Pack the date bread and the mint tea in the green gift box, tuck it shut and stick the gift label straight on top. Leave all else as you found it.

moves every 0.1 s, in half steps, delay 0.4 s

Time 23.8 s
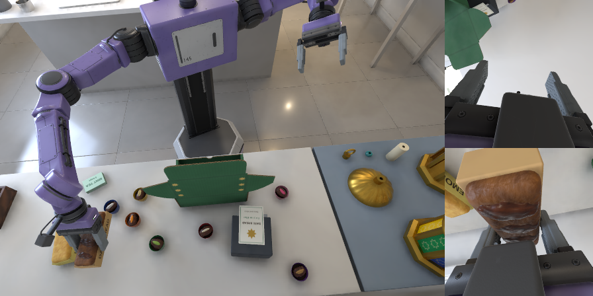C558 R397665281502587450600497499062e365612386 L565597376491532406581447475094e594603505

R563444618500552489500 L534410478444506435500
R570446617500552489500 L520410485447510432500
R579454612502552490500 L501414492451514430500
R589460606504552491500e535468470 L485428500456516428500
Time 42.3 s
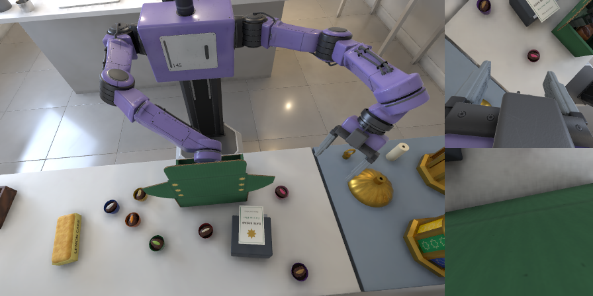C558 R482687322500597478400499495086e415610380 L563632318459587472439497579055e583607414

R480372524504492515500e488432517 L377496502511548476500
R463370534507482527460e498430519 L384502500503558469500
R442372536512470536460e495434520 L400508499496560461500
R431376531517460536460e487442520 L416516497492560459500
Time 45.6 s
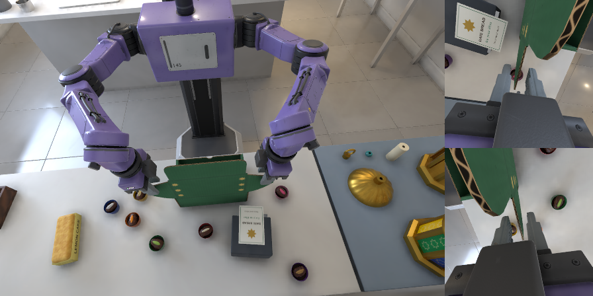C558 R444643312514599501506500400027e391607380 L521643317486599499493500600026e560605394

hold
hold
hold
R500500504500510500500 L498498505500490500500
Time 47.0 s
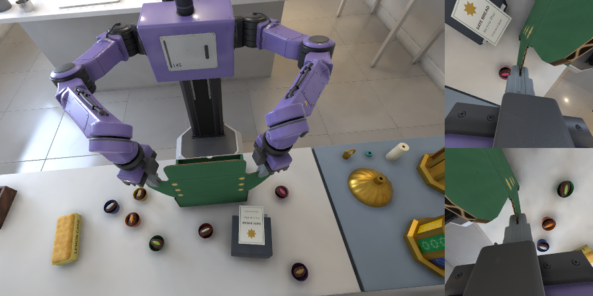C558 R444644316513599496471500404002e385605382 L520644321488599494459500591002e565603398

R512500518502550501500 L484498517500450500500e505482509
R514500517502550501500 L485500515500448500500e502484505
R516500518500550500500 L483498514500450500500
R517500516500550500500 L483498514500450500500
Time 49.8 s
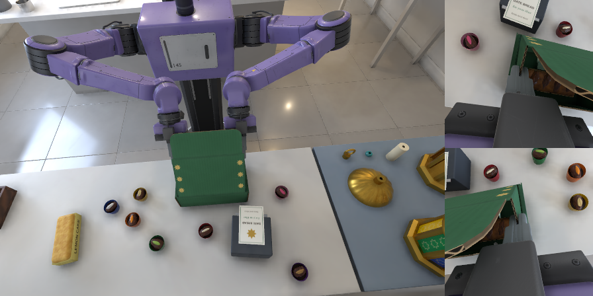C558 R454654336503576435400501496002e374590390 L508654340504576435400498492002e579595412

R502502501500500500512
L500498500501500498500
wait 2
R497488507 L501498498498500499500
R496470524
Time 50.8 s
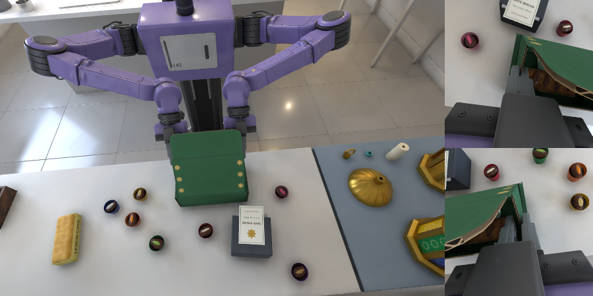C558 R455654337504575434400501495014e373589391 L507654340504576435400499493002e579595412

R482474520539510437500 L498500499
R481474518543508434500
R483474514545506435500e419560549
R482472510547504435500e432562544
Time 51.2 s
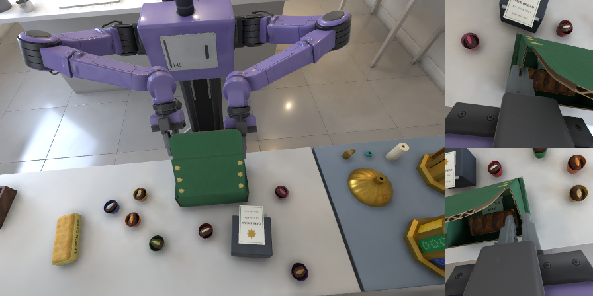C558 R454647343513580441401515498014e364590396 L508654340504576435400499493002e579595412

R482472505547504435518
R482470501548504436500
R484470497548504436500
R488470492548502436500
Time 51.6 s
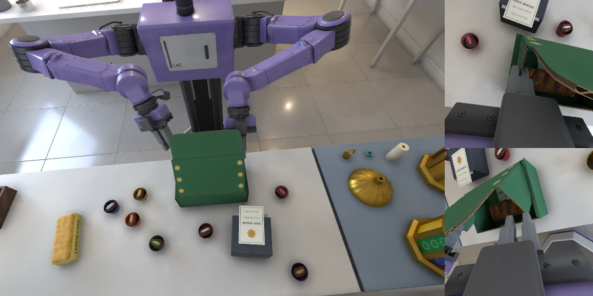C558 R451643346540582459413548510014e351599403 L508654340504576435400499493002e579595412

R492470488550502437500
R494470484552502438500
R497470483551502440500e497550497
R499468482553502440500e505546489
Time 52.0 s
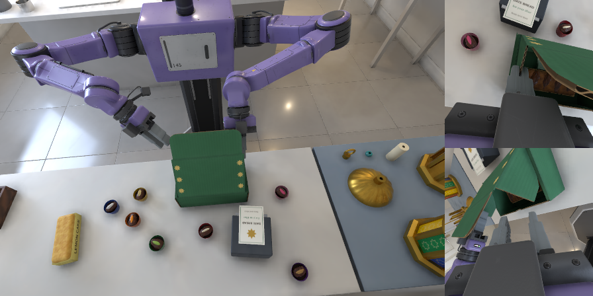C558 R448639346567571479434570528032e345607409 L507654340504576435400499492002e579595412

R504470482554502439500e507546485
R508470482556502439500e512544483
R513472482556502439500e515546481
R517474486556502444500e513548486
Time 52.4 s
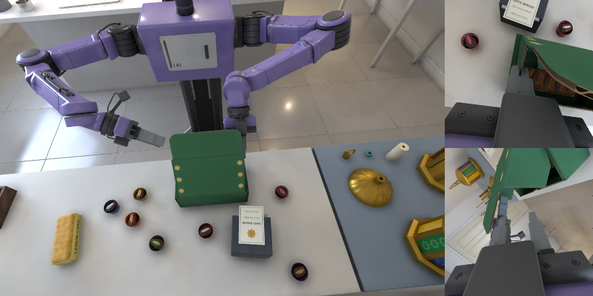C558 R447634344587549495460577550032e344614409 L507654340504576435400499493002e579595412

R530480492547502453500
R549488498
R563494502
R564498505
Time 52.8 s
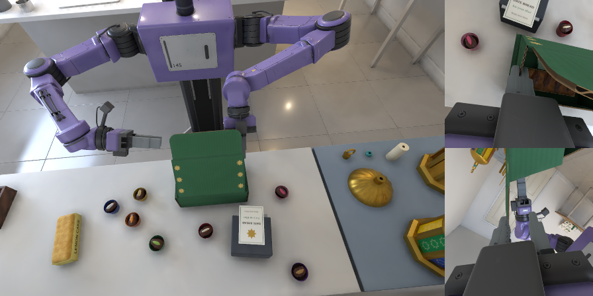C558 R448629341598518504485567573032e346621406 L507654340504576435400499492002e579595412

R549500504501500498468
R527500503
hold
hold
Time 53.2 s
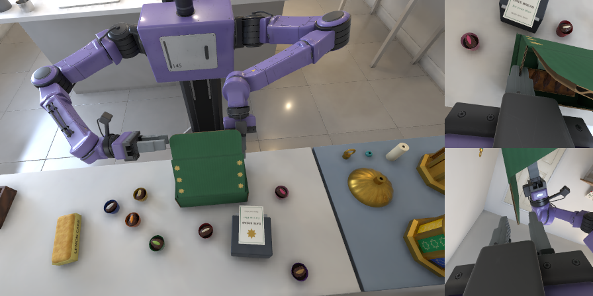C558 R456627340600501505495556583032e349624402 L507654340504576435400499493002e579595412

hold
hold
L500498500498500499512
hold
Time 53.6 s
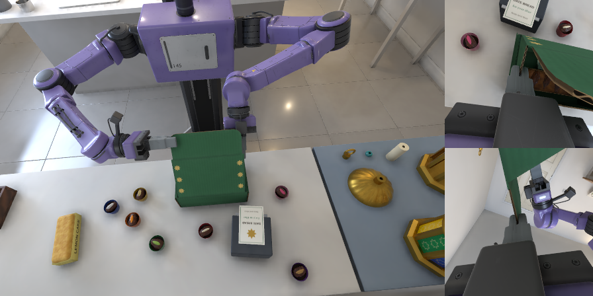C558 R460627340600500505496556583002e351625401 L507654340504576435400499492002e579595412

hold
L500500500500500500500
L500490509
L499472526
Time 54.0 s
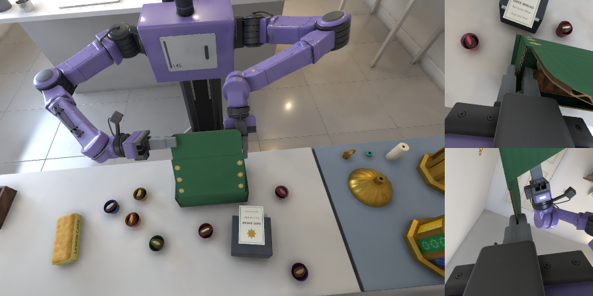C558 R460627340600500504496556583002e351625401 L507654340504575434400499492014e579595412

L504456539508496506500
L517452545519486515500
R503504503496500500500 L532454536534480526486
R503506508487500501500 L550454520547476537500e535506544
R502512516474500499500 L556450492553478543500e526512529
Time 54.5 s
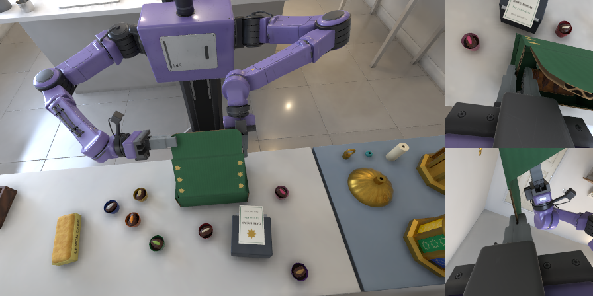C558 R460627340600500505496556583002e351625401 L507652342504575435400499492014e579594414

R501518522463498499500e492520514 L553444460557482548500e509510504
R500526529454498499500 L533444427555490549500
R499530530450498499500 L504446399549500548500
R498532530448498499500 L471458384541510545500
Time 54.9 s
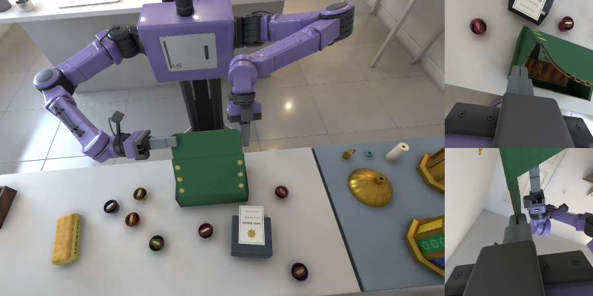C558 R460627341600500504496558582002e350625401 L511645347501584446402490483000e583592420

R498534530448500499500 L443474378533518539500e397508388
R498536528448500499500 L418496384523526532500e382524386
R498538528448500499500 L399522398513534525500e372540390
R497538525448500499500 L389548420503542517500
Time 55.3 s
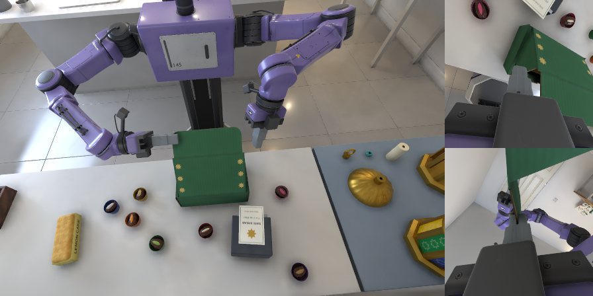C558 R461631345600500505497576564002e348629404 L517636336477594476409470470000e579593413

R498540523448500499500 L386572442499548508500
R497538521448500499500 L391590469493548501500
R498538519448500499500 L398602492493544497500
R498536514448500499500 L420600512492532494500
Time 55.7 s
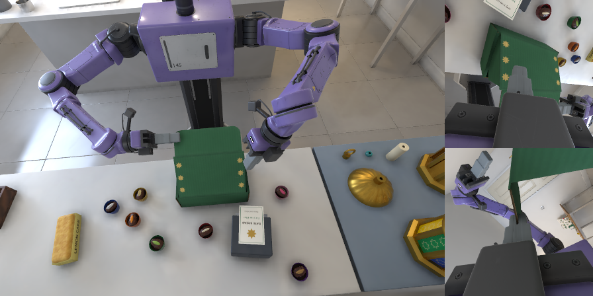C558 R460637350600500505498591541002e347633407 L505635318458591494412458478000e559597395

R500534511448500499500 L445584526e495536491
R500532504448500499500 L470562533496508498500e523524502
R501530503448500499500 L488548536
R501526498448500499500 L497534531
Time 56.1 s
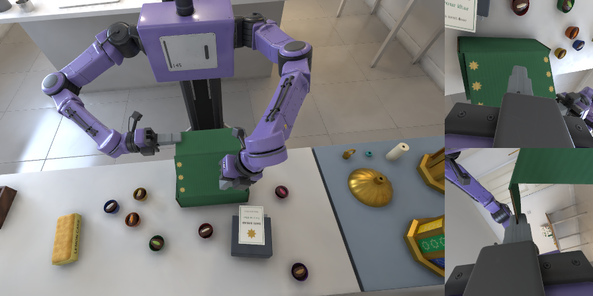C558 R460643353600500505499599514002e346636410 L488649313457590503410456502000e544605388

R500526496448500499500
R501524492448500499500e510526502
R502524490448500499500e510528502
R500522489448502499500
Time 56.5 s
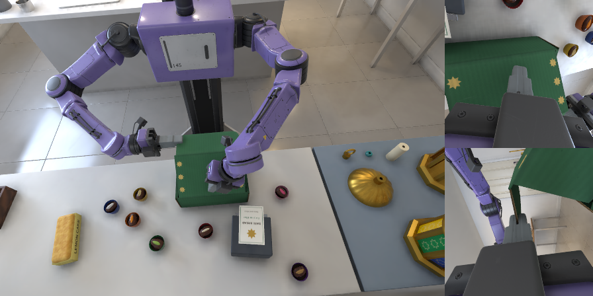C558 R460648354600500505501599486002e346640411 L482659317458591504410458508000e548608388

R501522487448502499500
R502520486448502499500
R502520486448500499500 L499500502
R501518483448500499500
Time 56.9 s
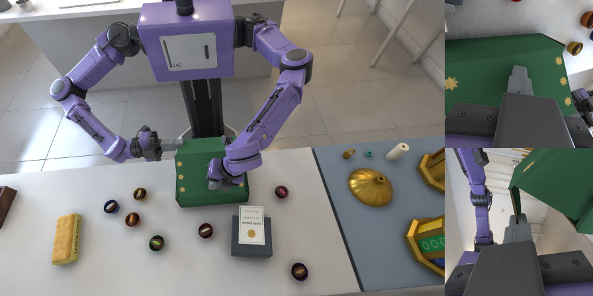C558 R460652353600500505502591459002e348644411 L483661319458591504410458508000e549608389

R501518483450500499500
R501516483454500499500
R502512486461502500500
hold
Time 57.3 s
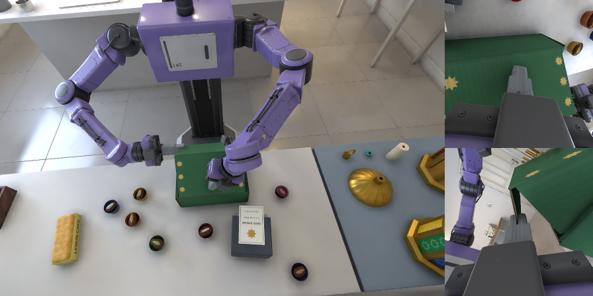C558 R460656351600500505504576435002e350647410 L482661319458591504410458508000e549608389

R500502500497502501500
R501494507517500501500
R501490513534500502500e490490507
R500486515542500504500e489486506
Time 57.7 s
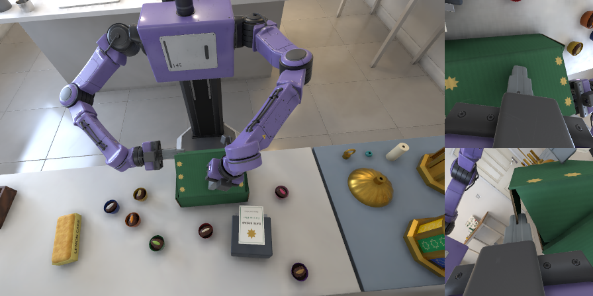C558 R460658348600500505504559420002e352650410 L482661319458591504410458508000e549608389

R499484517547500503500
R500482515547500503500
R500482515547500503500
R499482513542500504500
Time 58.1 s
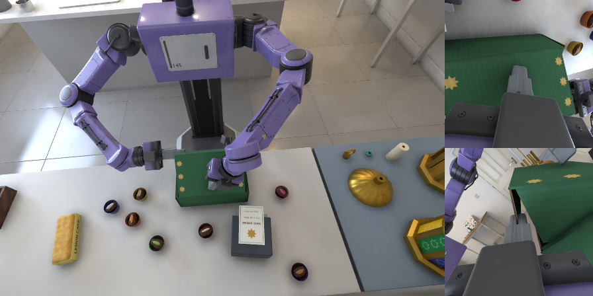C558 R460657349600500505504565424002e351649411 L482661319458591504410458508000e549608389

R500484511536500503500
R499490506527500503500
hold
hold
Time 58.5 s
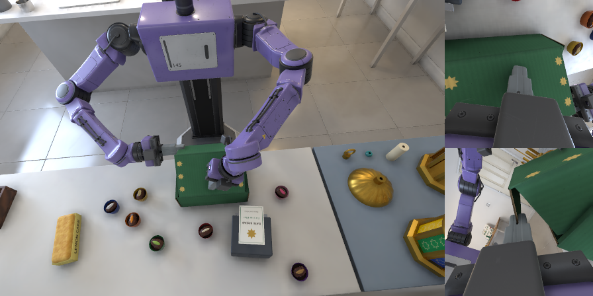C558 R460654352600500505503582443002e349645411 L482661319458591504410458508000e549608389

R500500500
hold
hold
R500500500500500500524
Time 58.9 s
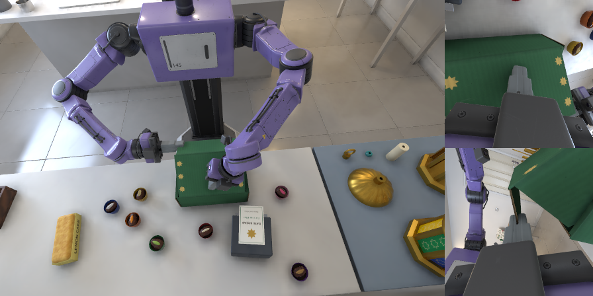C558 R460653353600500505502590456002e348644411 L482661319458591504410458508000e549608389

hold
hold
hold
R488498501504500502500
R467494500513500501500
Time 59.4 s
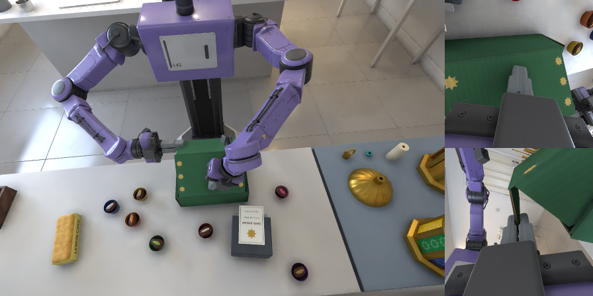C558 R460653353600500505502590456022e348643411 L482661319458591504410458508000e549608389

R449490501519500506500
R444486503522502514500
R457478509522504530500
R476466515520506544500e473432512
R498454519515506555474
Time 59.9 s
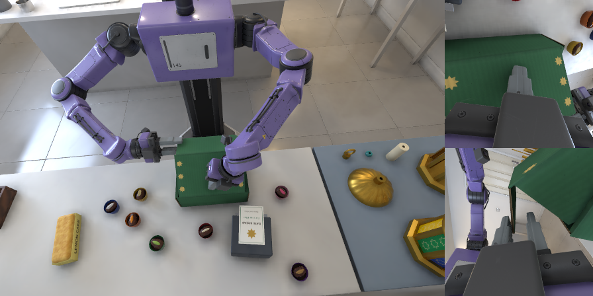C558 R457652353600500504502591459026e346642413 L482661319458591504410458508000e549608389

R515446520510508561500
R535446516503510563500
R557450510495512564500
R578460502486516560500e548422427
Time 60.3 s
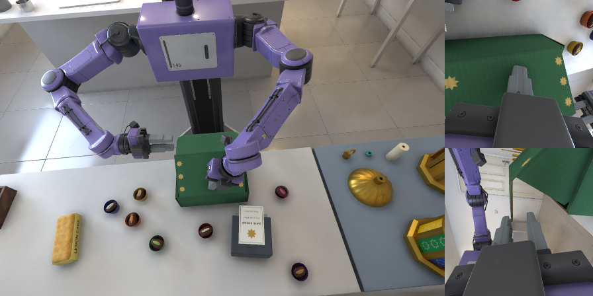C558 R451648355599516503486594470026e341632415 L482661319458591504410458508000e549608389

R597472498475520555500e568420417
R606488493463526547500e581420418
R610502490455528537500e586418427
R594510490454528525500e582434440
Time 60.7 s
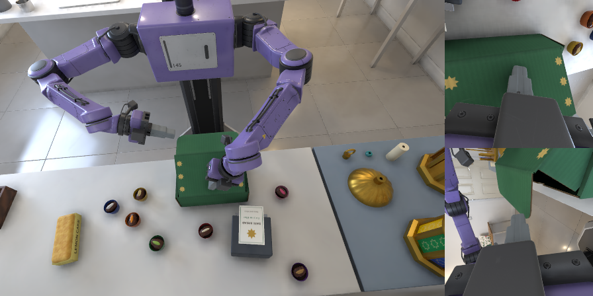C558 R457640357588548499453584473000e344619408 L482661319458591504410458508000e549608389

R572516491459524514500
R544514494469518506500
hold
R509504500
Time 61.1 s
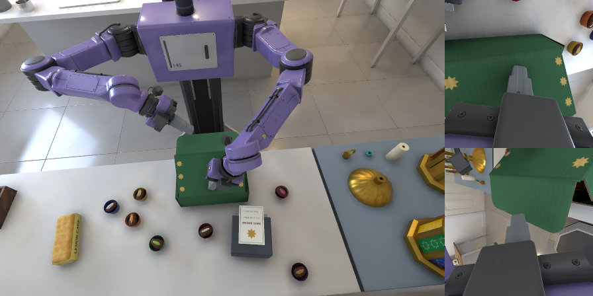C558 R473638356571567477430563467000e357606396 L482661319458591504410458508000e549608389

hold
hold
hold
R500514500
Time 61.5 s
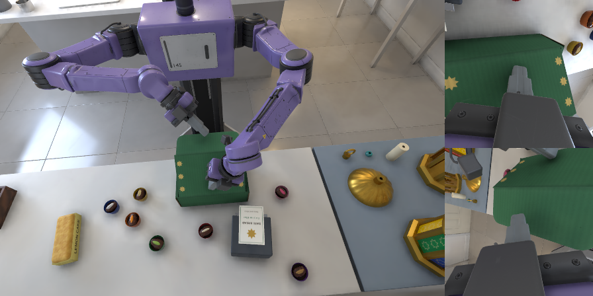C558 R481640355565565460424554464000e363603392 L482661319458591504410458508000e549608389

R500528500 L499502497
R499538497 L502506481
R500538496 L504512462
R500538491 L504526447
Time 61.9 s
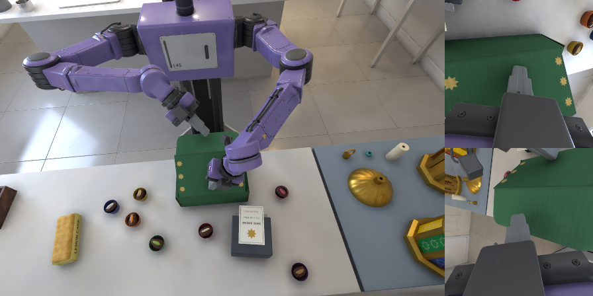C558 R481641355565564459424554464000e363604392 L482661319458591504410458508000e549608389

R499538487 L504536443
R499536482 L502550457
R499532478 L502554477
R500524471 L502548496
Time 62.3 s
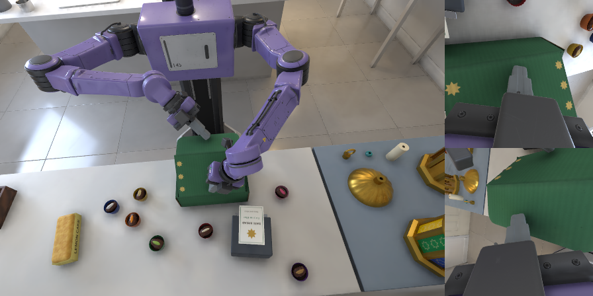C558 R481647354565564459424554464000e363606391 L483662315458591504410458508000e545610387

R501516463 L501536507
R502518461e508516493 L500520509
R502522466
R501530483 L499508506
